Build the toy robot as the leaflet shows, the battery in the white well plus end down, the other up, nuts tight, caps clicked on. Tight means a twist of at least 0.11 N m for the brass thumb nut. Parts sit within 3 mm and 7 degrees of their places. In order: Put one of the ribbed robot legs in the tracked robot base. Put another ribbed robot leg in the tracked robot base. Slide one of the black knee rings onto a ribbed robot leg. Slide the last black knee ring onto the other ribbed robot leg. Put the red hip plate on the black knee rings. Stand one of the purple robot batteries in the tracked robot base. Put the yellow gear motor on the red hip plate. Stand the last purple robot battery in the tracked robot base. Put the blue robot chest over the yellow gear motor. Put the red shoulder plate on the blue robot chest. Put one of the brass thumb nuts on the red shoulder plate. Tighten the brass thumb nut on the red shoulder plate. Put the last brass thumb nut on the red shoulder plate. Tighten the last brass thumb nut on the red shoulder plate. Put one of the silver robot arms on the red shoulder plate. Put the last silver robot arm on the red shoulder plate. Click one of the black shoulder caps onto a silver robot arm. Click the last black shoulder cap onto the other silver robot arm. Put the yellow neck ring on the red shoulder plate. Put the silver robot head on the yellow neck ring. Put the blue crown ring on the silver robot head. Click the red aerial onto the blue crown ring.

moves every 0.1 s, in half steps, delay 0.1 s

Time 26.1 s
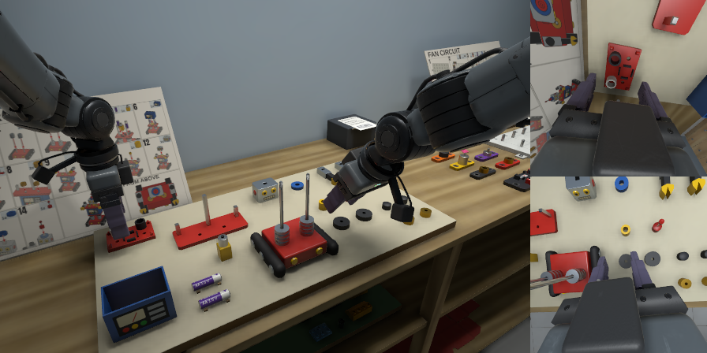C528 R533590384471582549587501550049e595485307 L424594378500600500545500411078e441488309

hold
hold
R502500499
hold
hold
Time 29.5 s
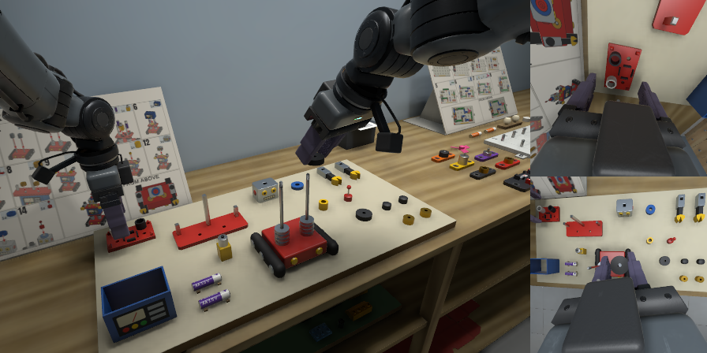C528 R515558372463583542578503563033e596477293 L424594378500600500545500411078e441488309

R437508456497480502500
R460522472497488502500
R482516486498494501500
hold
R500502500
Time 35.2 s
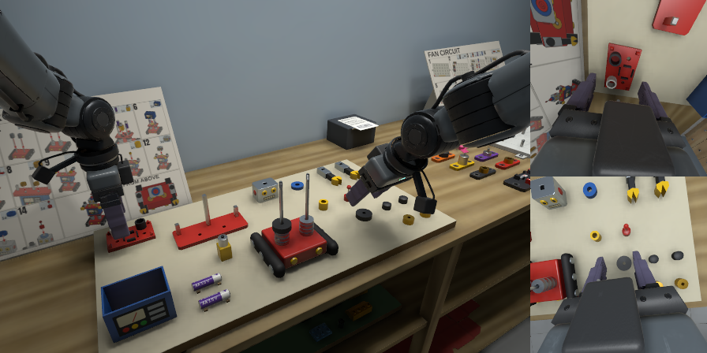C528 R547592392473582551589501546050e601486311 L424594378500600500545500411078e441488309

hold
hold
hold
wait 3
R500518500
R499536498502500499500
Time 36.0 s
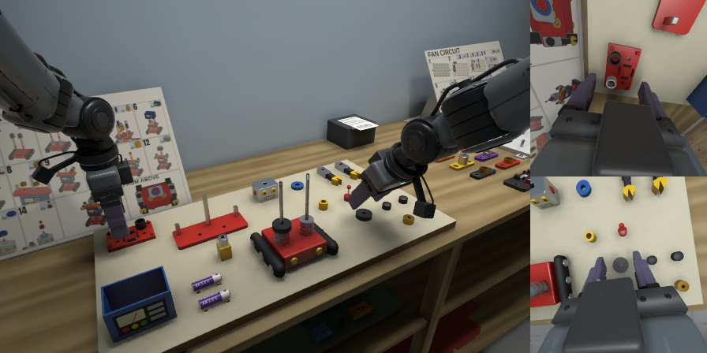C528 R548594393473582551589501546050e601486312 L424594378500600500545500411078e441488309

R498532501
R499522498
R502512499
hold
hold
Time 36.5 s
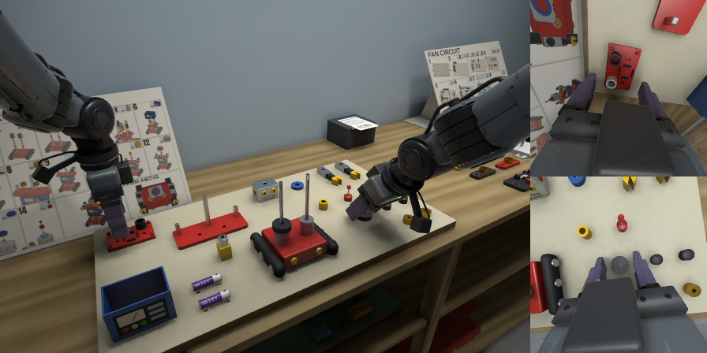C528 R547601392474582551589500546050e598488316 L424594378500600500545500411078e441488309

R500500500500500500474
R500500500
hold
hold
hold
hold
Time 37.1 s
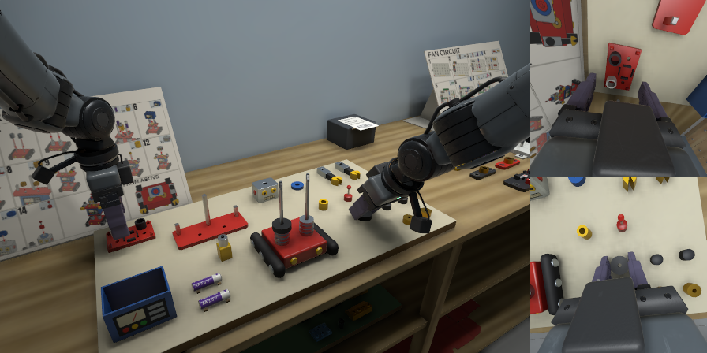C528 R547601392474582551589500546033e598488316 L424594378500600500545500411078e441488309

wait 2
R497476500
R491452494500496500500
R477438482497488500500
R460430472498482501500
R451426466498480501500
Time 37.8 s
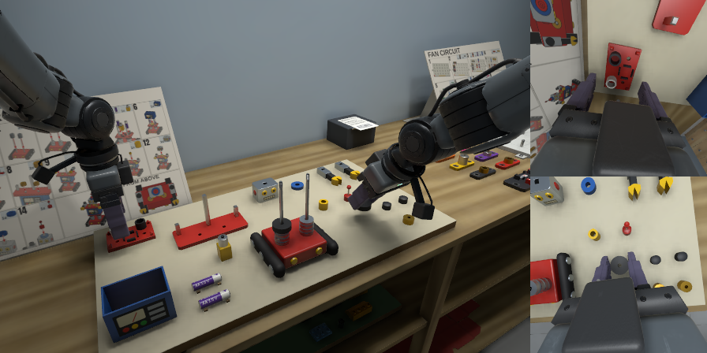C528 R545592391472582549587500549033e601486311 L424594378500600500545500411078e441488309

R450426464498478501500
R448428466500476503500
R448428466498476504500
R447428464497476502500
R446430462498476501500e504490482
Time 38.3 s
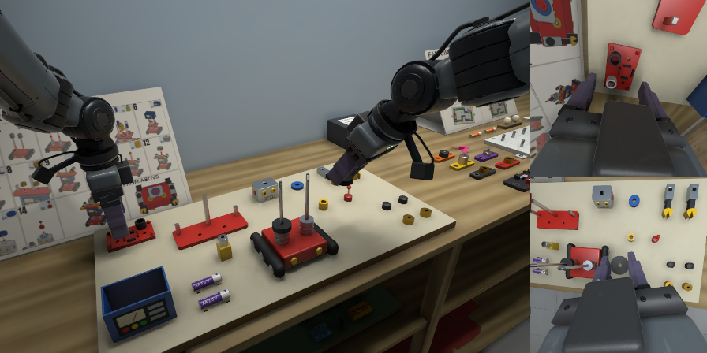C528 R531571381461582541574503567033e608481303 L424594378500600500545500411078e441488309

R441440459498474501500
R440456457497472502500
R451486466498478501500
R469512478498486501500
R485514489
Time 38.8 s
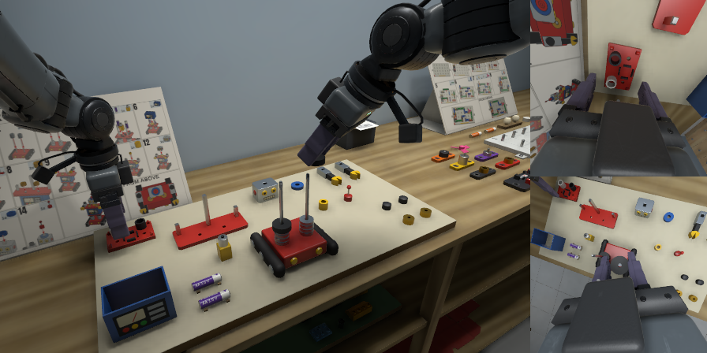C528 R516558370452583529557505582033e608480301 L424594378500600500545500411078e441488309

hold
hold
hold
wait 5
R500502500
R498508501
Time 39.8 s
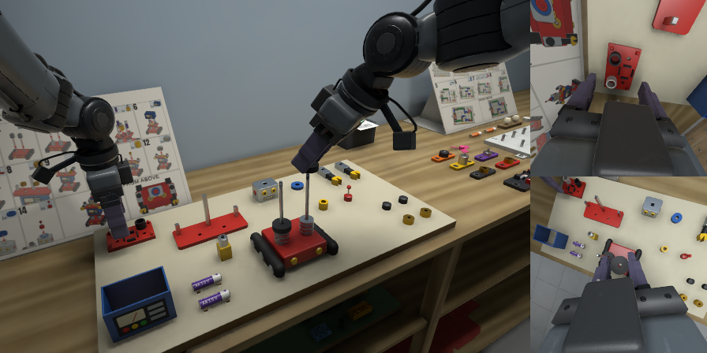C528 R514560369450583527554505584033e607481302 L424594378500600500545500411078e441488309

R500510503
R501510502
R500512500
R500512500
R500508503
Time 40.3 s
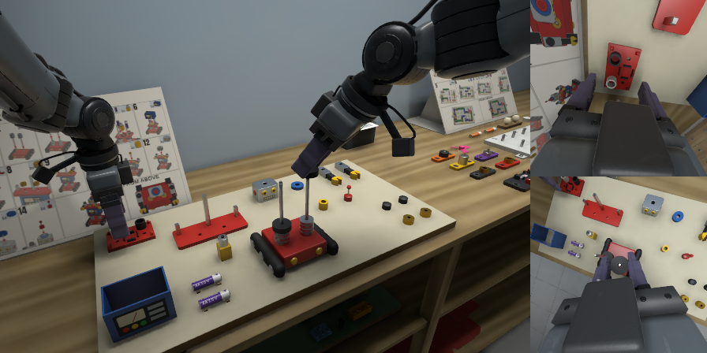C528 R514562369450583527554505584033e607481303 L424594378500600500545500411078e441488309

R501510504
R501512502
R501510502
R501508502504500499500
R500506500506500498500
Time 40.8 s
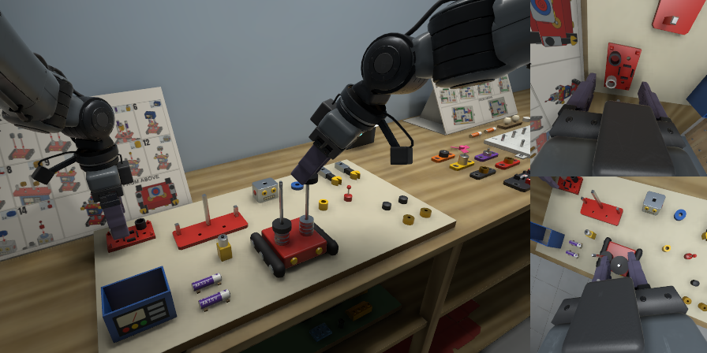C528 R514565369450583527554506584033e606482304 L424594378500600500545500411078e441488309

hold
hold
R500528500504500499500
R499558498506500498500
R499574498
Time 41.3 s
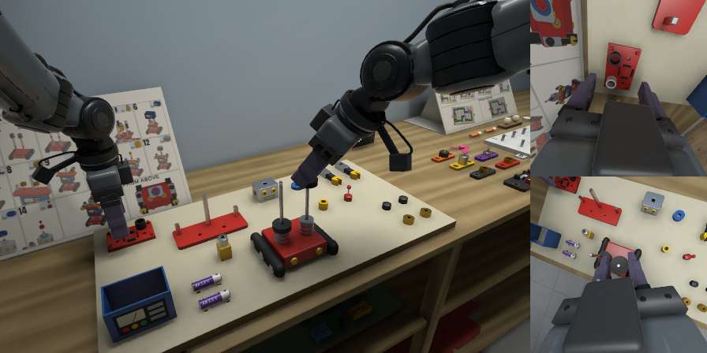C528 R514569369451582530554502584033e605482305 L424594378500600500545500411078e441488309

R500574500
R501556502
R502532499
R502514499
hold
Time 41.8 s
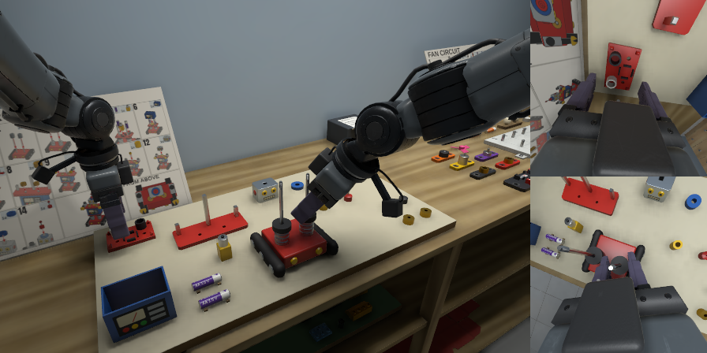C528 R514585369452582531554500584033e600486310 L424594378500600500545500411078e441488309

hold
R500500500500500500500
hold
hold
hold
R500500500500500500510
R500500500500500500509
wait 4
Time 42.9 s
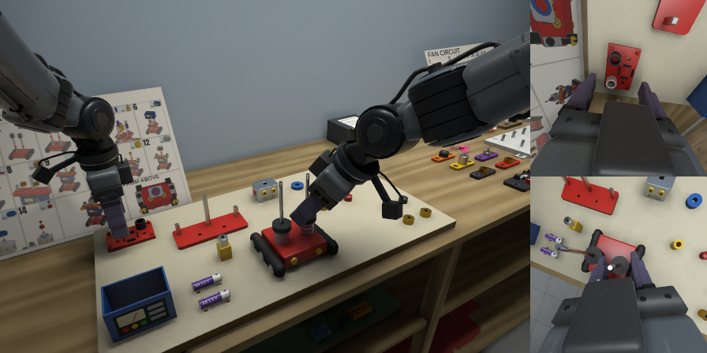C528 R514585369451582531554500584042e600486310 L424594378500600500545500411078e441488309

R505492497 L500510500
R515476490 L502530499
R529458482504500492500 L503542498
R542440473517504476500 L503538498
R548432461528508463496 L499524498501500502470
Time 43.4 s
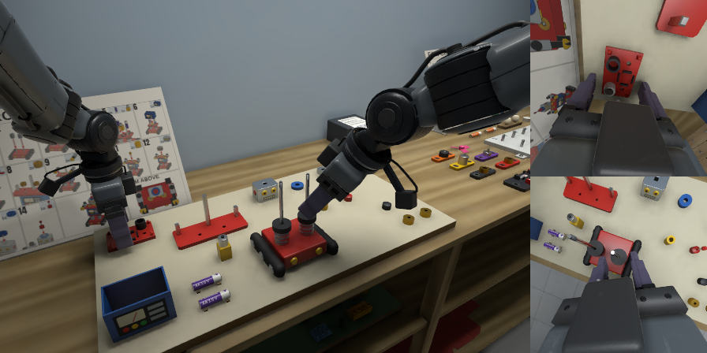C528 R518578367456583534555495584042e604484306 L424601378501600500545500411078e441488312

R547434449534514461500 L498510497
R548436444534518468500
R543436440525518487500
R539438438513518511500
R535438436501518536500
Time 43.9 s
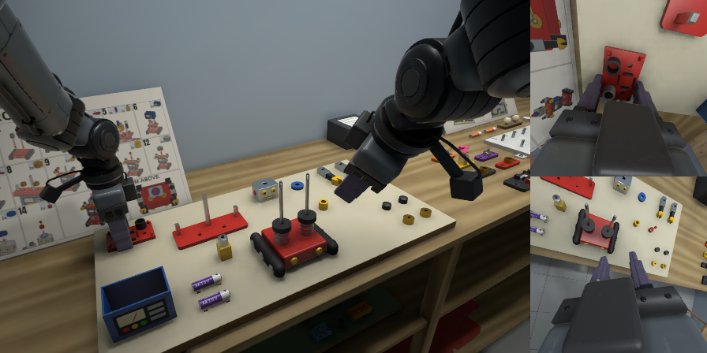C528 R530560351481579558561463570038e604472288 L424603377500600500545500411057e441488315

R527442439491516553500e613450503
R520454452485514555500e617470540
R511470467485510545500e590488551
R503486483491504526500e546496534
Re514500512
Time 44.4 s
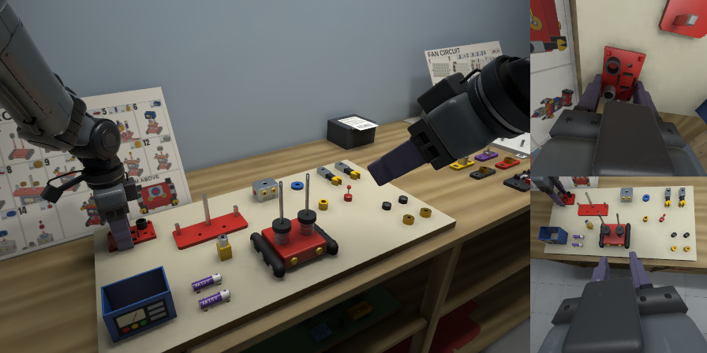C528 R536548338457571555578499563038e630461290 L424603377500600500545500411057e441488314

hold
hold
L509474499
L523448498
L551442493498500501500
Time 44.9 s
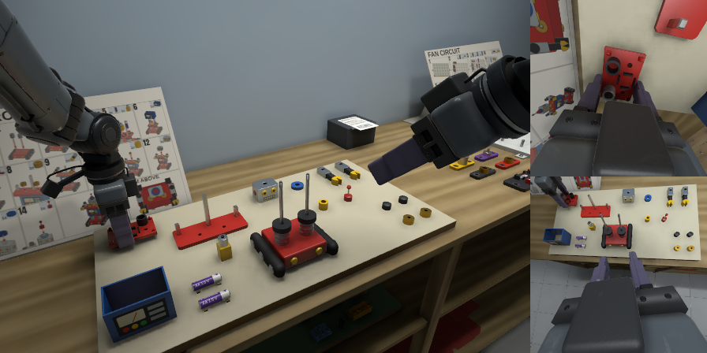C528 R536547338455571555578500563038e632461292 L425599377500600500545500411057e441488312

L579446490497500500500
L595450489497500500500
L595450489496500501500
L597450488
L597450488497500500500
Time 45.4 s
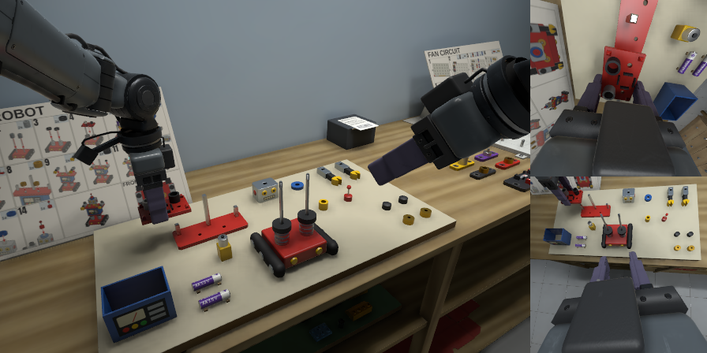C528 R536547338455571555578500563038e632461292 L448584374499600498545499411057e449490298

L597450488
L595450489497500500500
L595452489496500501500
L595452489
L597454488498500501500
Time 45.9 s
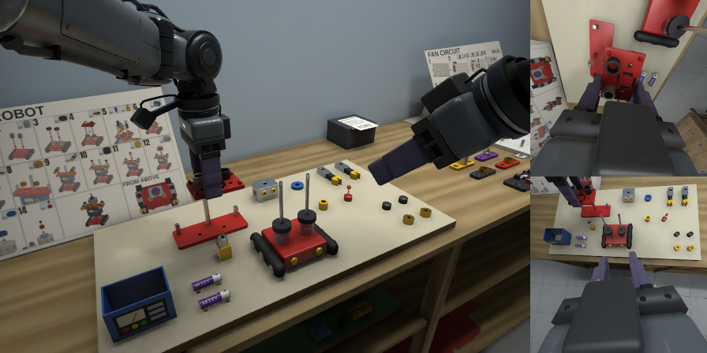C528 R536547338455571555578500563038e632461292 L474570370498600495545497411057e459491290

L597456488496500501500
L598458489
L596466490497500500500
L573488489
L550508494
